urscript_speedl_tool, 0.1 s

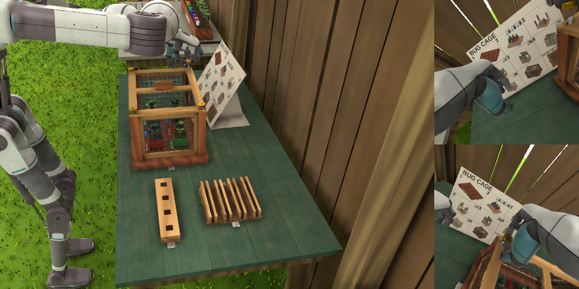R -102 666 1552, 1 100 3, 98 -1 19, 11, tips 24 35 133, 27 78 135, 9 55 82. L -164 764 1745, 1 100 0, -98 1 -20, 34, tips 21 -31 153, 34 -85 155, 9 -85 155. Base. Camera 939, 2 58 82, 100 -3 0

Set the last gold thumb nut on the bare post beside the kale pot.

speedl(in_tool([0.000, 0.003, 0.029, 0.00, 0.00, 0.00]), a=5) # right
rq_move(242) # right
set_thumb([0.000, 0.000, 0.000]) # right
set_index([0.000, 0.000, 0.000]) # right
set_middle([0.000, 0.000, 0.000]) # right
speedl(in_tool([0.000, 0.000, 0.000, 0.00, 0.00, 0.00]), a=5) # left
rq_move(181) # left
set_thumb([0.000, 0.000, 0.000]) # left
set_index([0.000, 0.000, 0.000]) # left
set_middle([0.000, 0.000, 0.000]) # left
set_base([0.000, 0.000, 0.00])
